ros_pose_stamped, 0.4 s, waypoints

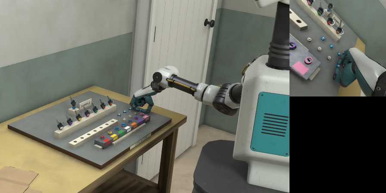R 498 -598 17, 0 0 -100, 99 -10 0, 4, tips 17 33 106, 18 59 107, 7 44 66, -9 41 60, -21 40 54. Base. Camera 79 1024 773, 23 -90 -38, -96 -28 9
pose: {position: {x: 0.4977, y: -0.5984, z: 0.0165}, orientation: {x: -0.742, y: -0.671, z: 0.000, w: 0.001}}
gripper: {position: 0.0037}
thumb: {thumb_x: 0.0173, thumb_y: 0.0327, thumb_z: 0.1064}
index: {index_x: 0.0183, index_y: 0.0592, index_z: 0.1072}
middle: {middle_x: 0.0067, middle_y: 0.0437, middle_z: 0.0662}
ring: {ring_x: -0.0095, ring_y: 0.0408, ring_z: 0.0602}
little: {little_x: -0.0211, little_y: 0.0401, little_z: 0.0544}
base: {forward: 0.0000, left: 0.0000, turn_left: 0.000}

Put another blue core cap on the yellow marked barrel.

pose: {position: {x: 0.4982, y: -0.5984, z: 0.0279}, orientation: {x: -0.742, y: -0.671, z: 0.000, w: 0.001}}
gripper: {position: 0.0011}
thumb: {thumb_x: 0.0173, thumb_y: 0.0333, thumb_z: 0.1055}
index: {index_x: 0.0184, index_y: 0.0562, index_z: 0.1061}
middle: {middle_x: 0.0067, middle_y: 0.0437, middle_z: 0.0660}
ring: {ring_x: -0.0104, ring_y: 0.0415, ring_z: 0.0585}
little: {little_x: -0.0207, little_y: 0.0402, little_z: 0.0543}
base: {forward: 0.0000, left: 0.0003, turn_left: 0.000}
